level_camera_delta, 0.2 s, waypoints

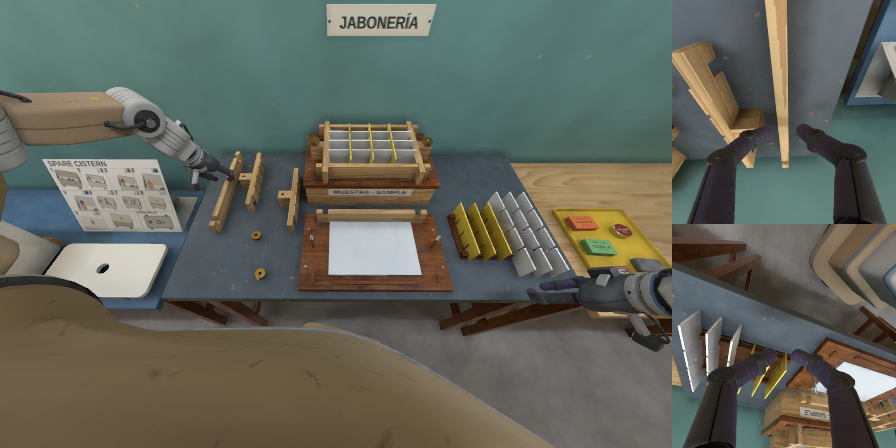R 431 471 140, -12 94 32, -94 0 -35, 16, tips 0 -16 146, 0 16 147. L -369 526 514, 0 92 38, -100 0 0, 27, tips 0 22 146, 0 -21 147. Base. Head 15 57. Camera 604, 0 84 54, 100 0 0

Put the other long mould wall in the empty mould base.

R500500500500500500499t500500500i500500500 L501511500500500500499t500501500i500500500
